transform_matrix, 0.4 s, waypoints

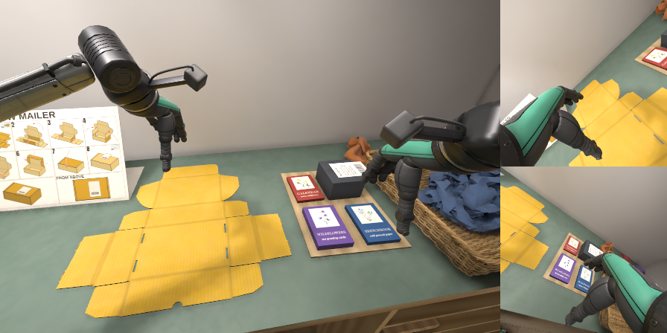R 414 -232 1073, 0 1 -100, 100 0 0, 96, tips 15 -12 123, 21 106 124, 4 106 125, -13 107 122, -28 104 102. L 555 152 1087, 0 1 -100, -100 0 0, 96, tips 15 12 123, 21 -106 124, 4 -106 125, -13 -107 122, -28 -104 102. Base. Head 0 29. Camera 141 -8 1335, 82 0 -58, -1 -100 -1
right matrix: 0.001 1.000 -0.004 0.414 1.000 -0.001 0.008 -0.232 0.008 -0.004 -1.000 1.073; gripper: 0.096; thumb: 0.015 -0.012 0.123; index: 0.021 0.106 0.124; middle: 0.004 0.106 0.125; ring: -0.013 0.107 0.122; little: -0.028 0.104 0.102
left matrix: 0.000 -1.000 -0.005 0.555 -1.000 0.000 0.007 0.152 -0.007 0.005 -1.000 1.087; gripper: 0.096; thumb: 0.015 0.012 0.123; index: 0.021 -0.106 0.124; middle: 0.004 -0.106 0.125; ring: -0.013 -0.107 0.122; little: -0.028 -0.104 0.102
base: 0.000 0.000 0.000
head: -0.007 0.509

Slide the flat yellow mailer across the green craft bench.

right matrix: 0.000 1.000 -0.002 0.411 1.000 0.000 0.004 -0.225 0.004 -0.002 -1.000 1.076
left matrix: 0.000 -1.000 0.000 0.552 -1.000 0.000 0.001 0.159 -0.001 0.000 -1.000 1.089
base: -0.037 0.056 0.096
